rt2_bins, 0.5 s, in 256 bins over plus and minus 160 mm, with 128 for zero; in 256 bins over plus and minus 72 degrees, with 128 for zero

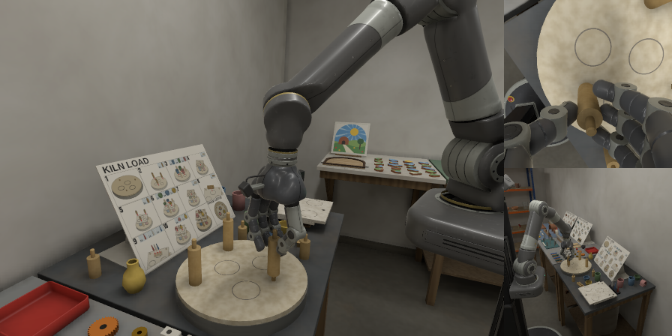R 352 405 139, 5 0 -100, 98 -18 5, 22, tips 0 -23 176, 30 14 177, 0 23 179, -30 16 177. Base. Camera 16 852 441, 65 -72 -24, -74 -68 2

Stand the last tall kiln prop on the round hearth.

0 127 128 124 127 127 128 243 128 128 128 128 128 128 128 128 128 128 128 128 128 128 128
